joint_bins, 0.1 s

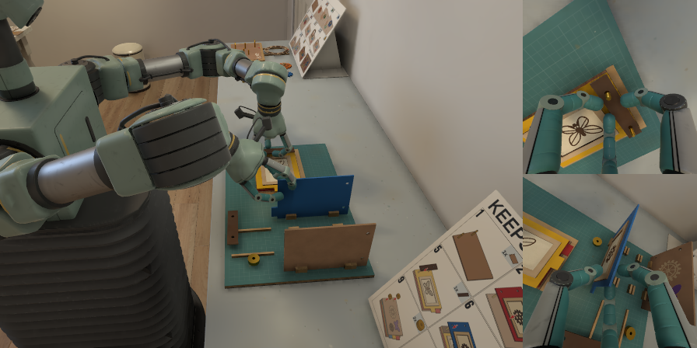R joints 116 18 -115 128 -154 95 -1, 519 -54 108, 72 0 -69, 0 -100 0, 25, tips 0 -20 147, 18 11 147, -18 10 147. L joints 86 34 -82 99 -142 129 108, 508 192 24, -1 13 -99, -1 99 13, 25, tips 0 25 133, 15 -10 131, -16 -10 131. Torso joints 225. Base. Camera 442 -667 626, 4 79 -62, 100 -7 -2

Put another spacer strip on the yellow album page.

128 128 128 128 128 128 128 28 128 129 128 128 128 128 128 128 128 130 128 128 128 129 129 127 58 128 130 129 132 126 129 125 126 129 128 128 128 128
